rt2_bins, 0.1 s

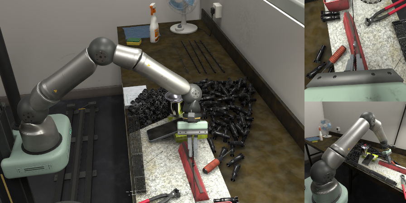R 625 -210 57, -9 -49 -87, -99 17 0, 7. Base. Camera 378 -1189 904, 9 85 -52, 99 -14 -5

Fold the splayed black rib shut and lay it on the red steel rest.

0 128 128 130 128 128 128 254 128 128 128
